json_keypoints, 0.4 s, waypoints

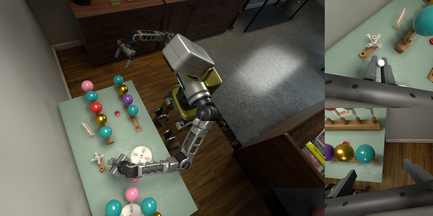R 350 -407 259, 51 20 -84, 38 -93 1, 110. L 586 247 185, 42 -49 -76, -78 -63 -3, 11. Base. Camera 508 417 1207, -29 -36 -89, -92 35 16
{"right": {"points": [289.3, -430.7, 359.7, 325.7, -346.3, 258.9, 374.7, -466.7, 259.6]}, "left": {"points": [535.1, 305.9, 276.4, 574.1, 237.0, 184.9, 598.0, 256.2, 185.8]}, "base": [0.0, 0.0, 0.000]}

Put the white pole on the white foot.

{"right": {"points": [289.1, -430.6, 359.8, 325.6, -346.3, 259.0, 374.5, -466.7, 259.7]}, "left": {"points": [408.1, 323.4, 301.3, 419.5, 246.9, 209.0, 439.1, 252.0, 209.5]}, "base": [-0.1, 0.0, 0.000]}
